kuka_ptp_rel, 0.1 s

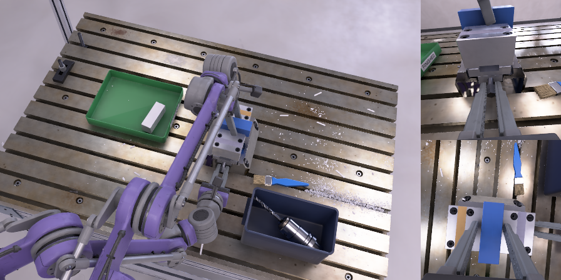R joints 5 76 95 -15 84 -94, 726 -306 147, 0 -26 -97, -100 0 0, 46. L joints -47 82 139 117 -50 73, 618 -300 51, 91 -1 -42, 0 -100 2, 14. Torso joints 328. Camera 81 -365 1168, 49 10 -87, 27 -96 4

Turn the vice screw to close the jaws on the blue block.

L: PTP_REL {A1 0.01, A2 -0.07, A3 -0.04, A4 0.13, A5 -0.02, A6 -0.05}
L: GRIP(0.0)
